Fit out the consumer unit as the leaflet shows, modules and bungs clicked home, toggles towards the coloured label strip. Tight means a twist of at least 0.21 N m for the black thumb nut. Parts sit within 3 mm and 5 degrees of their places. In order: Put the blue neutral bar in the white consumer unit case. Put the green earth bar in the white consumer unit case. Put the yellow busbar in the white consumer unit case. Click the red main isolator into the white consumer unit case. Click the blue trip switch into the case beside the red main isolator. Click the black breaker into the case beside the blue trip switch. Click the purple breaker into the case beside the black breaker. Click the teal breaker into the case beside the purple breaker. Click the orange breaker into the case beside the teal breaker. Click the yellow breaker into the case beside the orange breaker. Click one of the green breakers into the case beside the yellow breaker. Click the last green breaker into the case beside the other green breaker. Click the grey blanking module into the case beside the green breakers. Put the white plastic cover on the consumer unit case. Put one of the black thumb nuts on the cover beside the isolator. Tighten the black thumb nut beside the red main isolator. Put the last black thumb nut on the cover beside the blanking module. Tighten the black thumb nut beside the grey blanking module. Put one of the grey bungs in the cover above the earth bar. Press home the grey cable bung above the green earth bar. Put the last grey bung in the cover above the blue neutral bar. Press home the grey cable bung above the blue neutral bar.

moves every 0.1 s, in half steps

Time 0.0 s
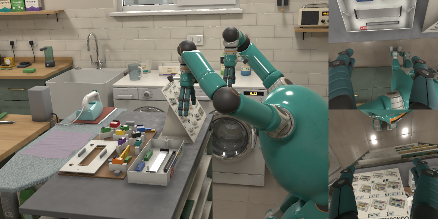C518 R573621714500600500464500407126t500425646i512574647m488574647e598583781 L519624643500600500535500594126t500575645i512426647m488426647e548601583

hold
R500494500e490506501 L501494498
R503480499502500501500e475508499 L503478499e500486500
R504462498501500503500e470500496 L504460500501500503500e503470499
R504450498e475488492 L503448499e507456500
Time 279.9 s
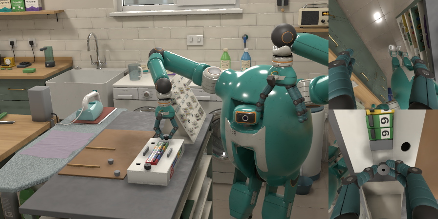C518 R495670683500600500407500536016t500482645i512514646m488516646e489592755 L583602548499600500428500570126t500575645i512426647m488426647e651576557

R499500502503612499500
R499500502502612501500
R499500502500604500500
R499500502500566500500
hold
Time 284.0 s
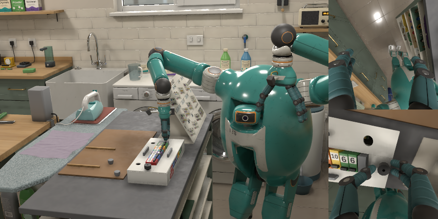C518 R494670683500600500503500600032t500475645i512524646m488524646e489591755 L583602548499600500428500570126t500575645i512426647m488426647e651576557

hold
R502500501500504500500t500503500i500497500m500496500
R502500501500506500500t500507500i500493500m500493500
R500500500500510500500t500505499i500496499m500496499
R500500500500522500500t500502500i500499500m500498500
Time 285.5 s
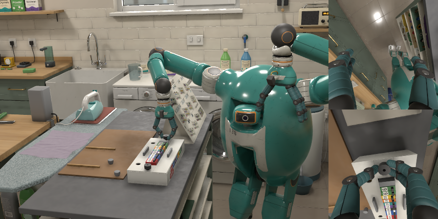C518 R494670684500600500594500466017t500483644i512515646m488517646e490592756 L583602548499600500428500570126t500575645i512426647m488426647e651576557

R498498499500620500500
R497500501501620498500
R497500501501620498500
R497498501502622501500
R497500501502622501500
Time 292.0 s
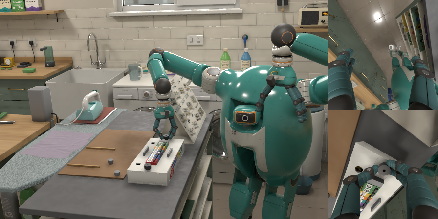C518 R494670684500600500598500521017t500483645i512515645m488518647e490592756 L583602548499600500428500570126t500575645i512426647m488426647e651576557

R500500500500620500500
R498500499500620500500m500479492
R498498499500620500500e503494499
R498498499501620498500
R497500498501620498500
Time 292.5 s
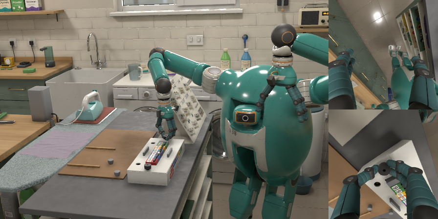C518 R495670684500600500562500422017t500483645i512515646m488518647e490591756 L583602548499600500428500570126t500575645i512426647m488426647e651576557

R496500500502620501500
R496500500502620501500
R496500500502620501500
R495500501500620500500
R495500501500620500500
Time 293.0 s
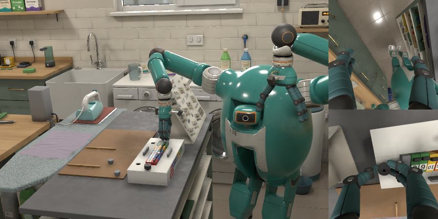C518 R495670684500600499457500409017t500483645i512515646m488518647e490592756 L584602548499600500428500570126t500575645i512426647m488426647e651576557

R495500501503620499500
R495500501503620499500
R495500504503622499500
R495500504501622498500
R495500504501620498500
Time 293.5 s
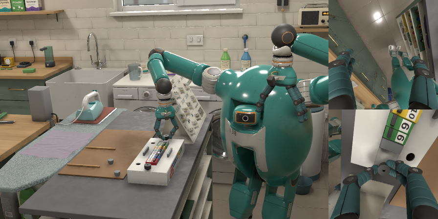C518 R495670683500600499400500499017t500483645i512514645m488518646e489592756 L583602548499600500428500570126t500575645i512426647m488426647e651576557

R497500505503620499500
R497500505503620499500e503492499
R500500504503620499500
R500500504502612501500
R500500504500570500500
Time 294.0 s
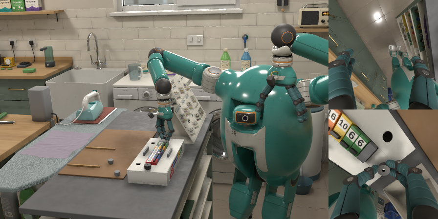C518 R494670683500600500452500588016t500482645i512514645m488517646e489591755 L583602548499600500428500570126t500575645i512426647m488426647e651576557

R501500503501526498500
hold
R502500504500500500500
hold
hold
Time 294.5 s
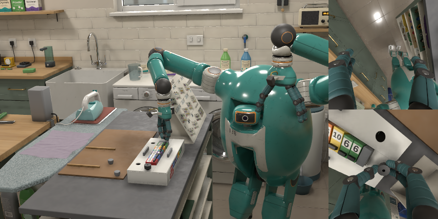C518 R494670683500600499463500593016t500482645i512514645m488517646e489591755 L583602548499600500428500570126t500575645i512426647m488426647e651576557

R500500500500500500500
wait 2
Ri500487495
Rt500519492i500489496m500483494
R501500503500496500500t500508497i500495498m500493497
R502500504500490500500t500499500i500501500m500501500
R502500504500456500500t500498500i500502500m500502500
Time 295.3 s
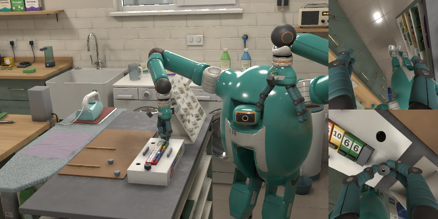C518 R494670683500600500460500592019t500481645i512515646m488518646e489591755 L583602548499600500428500570126t500575645i512426647m488426647e651576557

R502500504500416500500t500498500i500503500m500503500
R502500504500392500500t500497500i500504500m500504500
R502500504500386500500t500496499i500507500m500505500
R502500501500388500500t500496499
R500500500499388502500t500498500i500505501
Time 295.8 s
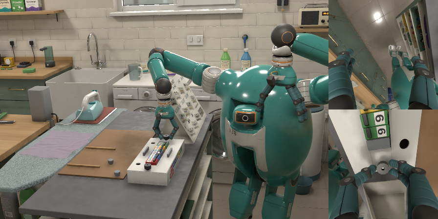C518 R495670684500600500403500524030t500475645i512522646m488523647e489592756 L583602548499600500428500570126t500575645i512426647m488426647e651576557

R500500500499388502500
R499500502500388500500
R499500502500388500500
R499500502500388500500
R500500500500388500500
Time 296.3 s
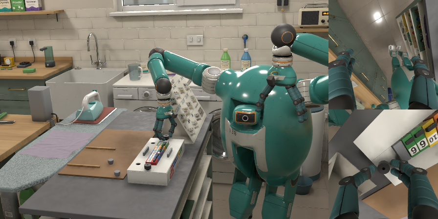C518 R494670684500600500430500428032t500475645i512524647m488524647e490592756 L583602548499600500428500570126t500575645i512426647m488426647e651576557

R500500500498388499500
R500500500498388499500
R497500501499388502500
R497500501499388502500
R498500499500388500500
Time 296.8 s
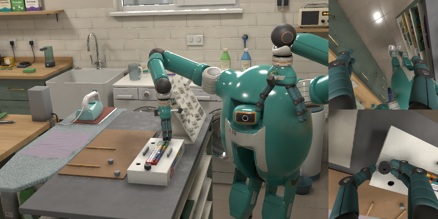C518 R494670684500600500517500401032t500475645i512524647m488524647e490592756 L583602548499600500428500570126t500575645i512426647m488426647e651576557

R498500499500388500500
R498500499499386502500
R500500500499388502500
R501500498500388500500e499494497
R499500497500388500500
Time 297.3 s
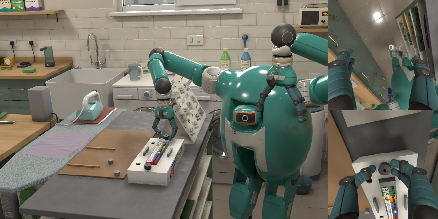C518 R494670684500600500594500465032t500475645i512524647m488524647e490592756 L583602548499600500428500570126t500575645i512426647m488426647e651576557

R499500497499388502500
R500502500500388500500
R500500500500388500500
R500500500500388500500
R501500498499388502500
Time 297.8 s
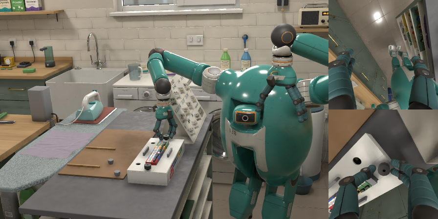C518 R494670684500600500571500571032t500475645i512524647m488524647e489592755 L583602548499600500428500570126t500575645i512426647m488426647e651576557

R501500498497388501500
R503500499498390499500
R502500501500424500500
R500500500
R500500500500494500500
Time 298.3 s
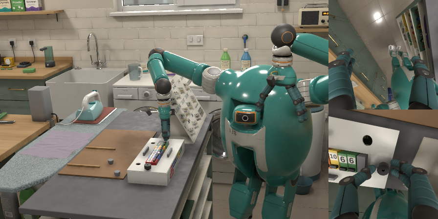C518 R494670683500600500503500600032t500475645i512524647m488524647e489592755 L583602548499600500428500570126t500575645i512426647m488426647e651576557

hold
hold
R500498500500504500500t500502500i500497500m500498500
R500498500500506500500t500510500i500495500m500495500
R498500499500510500500i500495500
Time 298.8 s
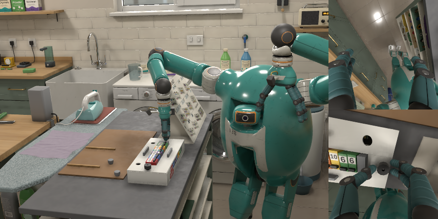C518 R494670683500600500505500600028t500477645i512522647m488523647e489592756 L583602548499600500428500570126t500575645i512426647m488426647e651576557

R498500499500522500500t500505500i500495500m500495500
R499500502500560500500t500498500i500495500m500495500
R499500502500598500500t500500499i500498500m500499500
R499500502501616498500t500511496i500495498m500494498
R500500500501620498500t500520492i500489495m500487495
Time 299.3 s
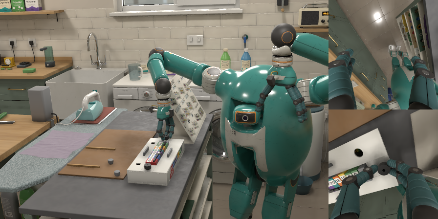C518 R494670684500600500564500577020t500480645i512517647m488519647e489592756 L583602548499600500428500570126t500575645i512426647m488426647e651576557

R500500500503620499500t500525489i500484493m500482493
R500500500502620501500m500482493
R502500501500620500500i500484493
R502500501500620500500
R500500500501620498500m500482493e503492499
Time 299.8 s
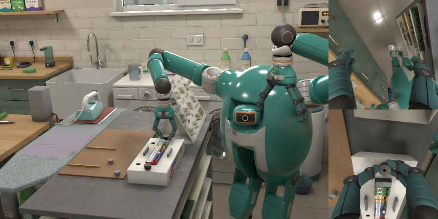C518 R494670684500600500597500477016t500484645i512516646m488518646e490592756 L583602548499600500428500570126t500575645i512426647m488426647e651576557

R500500500501620498500
R498500499500622500500
R498500499500622500500
R498500499500620500500
R497500498502620501500
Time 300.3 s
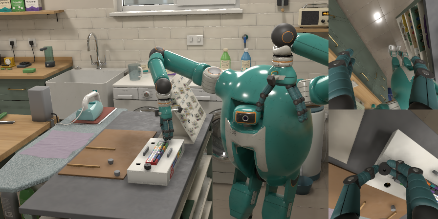C518 R495670684500600500533500405016t500484645i512516646m488518646e490591756 L584602548499600500428500570126t500575645i512426647m488426647e651576557

R497500498502620501500
R496500500500620500500
R496500500500620500500
R496500500500620500500
R495500501502620501500
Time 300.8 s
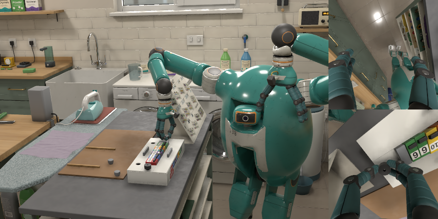C518 R495670684500600500423500437016t500483645i512516646m488518646e490592756 L584602548499600500428500570126t500575645i512426647m488426647e651576557

R495500501503622499500
R495500501501622498500
R493500503500620500500
R495500504502620501500
R495500504503620499500
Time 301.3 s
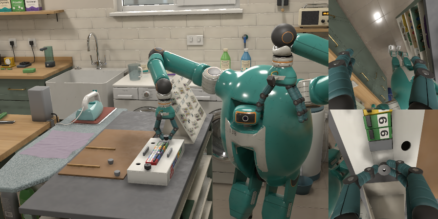C518 R495670683500600499405500531016t500483645i512515645m488517646e489592755 L583602548499600500428500570126t500575645i512426647m488426647e651576557

R495500504503620499500
R497500505503612499500
R497500505500572500500
R500500504500528500500
R500500504
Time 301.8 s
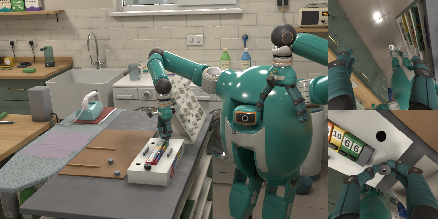C518 R494670683500600499464501593016t500483645i512515645m488518646e489592755 L583602548499600500428500570126t500575645i512426647m488426647e651576557

hold
R500500500500500500500
hold
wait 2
R501500503500494500500t500519491i500487495m500485494
R500500504502484501500t500508497i500494498m500494498
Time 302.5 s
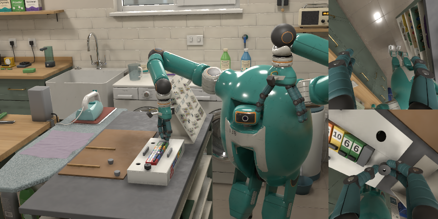C518 R494671683500600499463501593016t500483645i512515645m488518646e489592755 L583602548499600500428500570126t500575645i512426647m488426647e651576557

R500500504502448501500t500499500i500501500m500501500
R501500505500410500500t500499500i500502500m500502500
R501500505500390500500t500498500i500503500m500504500
R501500503499386502500t500497500i500504500m500505500
R501500503499388502500t500496499i500505500
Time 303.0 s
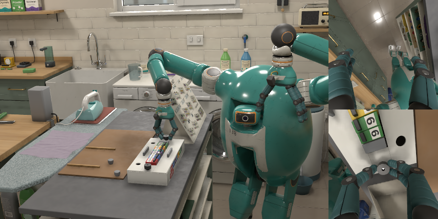C518 R495670683500600500413500549023t500479646i512518646m488520646e489593756 L583602548499600500428500570126t500575645i512426647m488426647e651576557

R499500502500388500500t500496499i500505500
R499500502500388500500t500497500i500504501
R500500500500388500500
R500500500500388500500
R500500500500386500500m500501500
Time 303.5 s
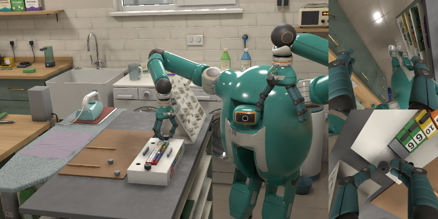C518 R494670684500600500419500441032t500474645i512524647m488523646e489593756 L583602548499600500428500570126t500575645i512426647m488426647e651576557

R499500502498386499500
R499500502498388499500
R497500501499388502500
R498500499499388502500
R500500500500388500500
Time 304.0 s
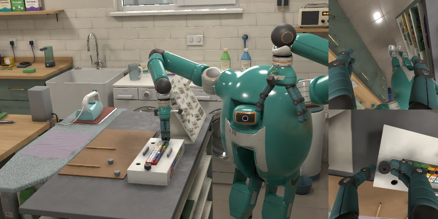C518 R494670684500600500511500401033t500474645i512524647m488524646e490593756 L583602548499600500428500570126t500575645i512426647m488426647e651576557

R498500499500388500500
R498500499499388502500
R498500499499388502500
R500500500500388500500
R500500500500388500500e500494496
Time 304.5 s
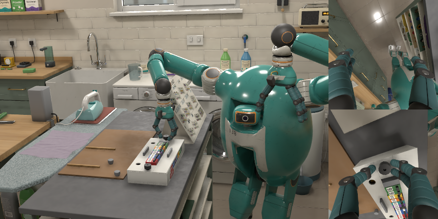C518 R494670684500600500591500459033t500474645i512524647m488524646e489593756 L583602548499600500428500570126t500575645i512426647m488426647e651576557

R499500497500388500500
R499500497497386501500
R500502500500388500500
R500500500499388502500
R501500498499388502500
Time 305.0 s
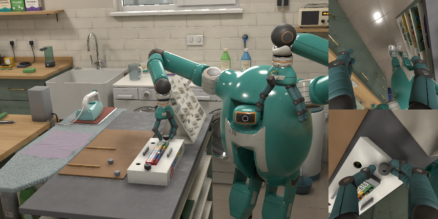C518 R494671684500600500587500549033t500474645i512524647m488524646e489593756 L583602548499600500428500570126t500575645i512426647m488426647e651576557

R501500498500388500500
R503500499500388500500
R502500501500394500500
R500500500500434500500
R500500500500476500500
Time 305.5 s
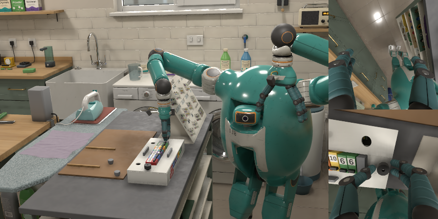C518 R494671683500600500507500600033t500474645i512524647m488524646e489593755 L583602548499600500428500570126t500575645i512426647m488426647e651576557

R500500500
hold
Rt500504500i500496500m500496500
R500498500500502500500t500510500i500495500m500490500
R501498498498504499500t500507500i500495500
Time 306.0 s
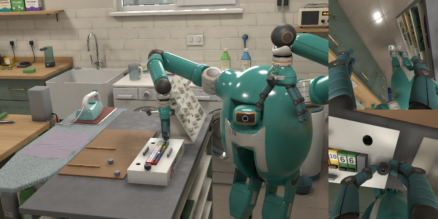C518 R494670683500600500503500600026t500478645i512521647m488521646e489593755 L583602548499600500428500570126t500575645i512426647m488426647e651576557

R500500500500510500500t500505500i500495500m500495500
R500500500500524500500t500499500i500495500m500501500
R500500500500560500500t500505498i500497499m500496499
R497500501500596500500t500514494i500492496m500489496
R499502502500612500500t500519493i500489496m500485495
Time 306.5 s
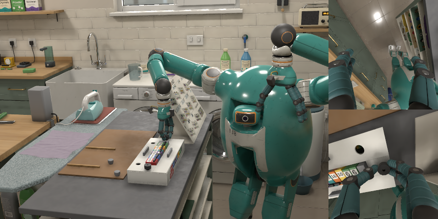C518 R494670683500600500554500584018t500482645i512516646m488517647e489593756 L583602548499600500428500570126t500575645i512426647m488426647e651576557

R499500502501616498500t500518493i500489496
R499500502501618498500t500519492i500488495m500484494
R499500502501618498500t500521490i500486494m500482493
R499500502502618501500t500522490i500485494
R500500500502618501500m500481492
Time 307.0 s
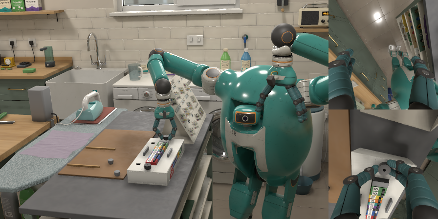C518 R494671684500600500600500491016t500483645i512516646m488517646e489593756 L583602548499600500428500570126t500575645i512426647m488426647e651576557

R500500500500618500500
R500500500500618500500
R500500500501618498500
R500500500501614498500
R498500499500604500500
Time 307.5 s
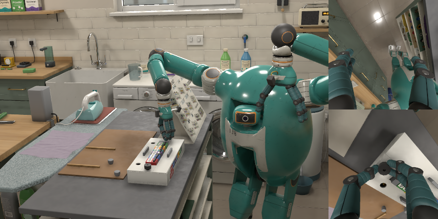C518 R494671684500600500549500413016t500483645i512516646m488517646e489593756 L583602548499600500428500570126t500575645i512426647m488426647e651576557

R498500499500592500500
R498500499500588500500
R498500499500586500500e501494498
R497500501500584500500
R496500500500586500500
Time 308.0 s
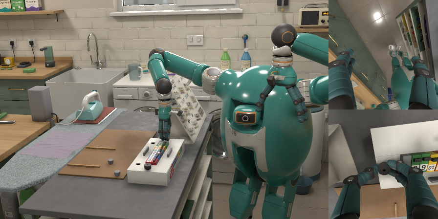C518 R495671684500600500462500408016t500483645i512516646m488517646e490592756 L583602548499600500428500570126t500575645i512426647m488426647e651576557

R496500500501586498500
R496500500501586498500
R496500500502586501500
R497500501502584501500
R497500501500584500500
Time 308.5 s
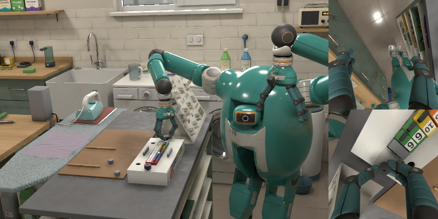C518 R495671683500600500407500462016t500483645i512516646m488517646e489593756 L583602548499600500428500570126t500575645i512426647m488426647e651576557

R497500501500586500500
R496500502500586500500
R496500502501586498500
R496500502501586498500
R496500502502586501500
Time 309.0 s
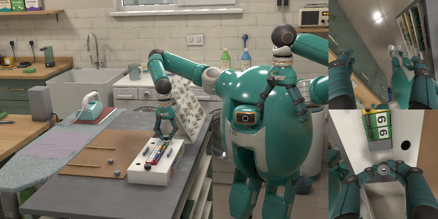C518 R495671683500600499408500540016t500483645i512516646m488516646e489593756 L583602548499600500428500570126t500575645i512426647m488426647e651576557

R496500502502584501500
R496500502501584498500
R496500502501586498500
R498500503502580501500
R498500503502550501500
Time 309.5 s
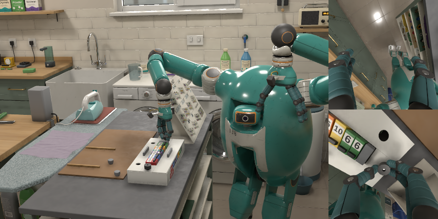C518 R494671683500600500455500589016t500482645i512515646m488516646e489593755 L583602548499600500428500570126t500575645i512426647m488426647e651576557

R498500503500520500500
hold
hold
R500500500
hold
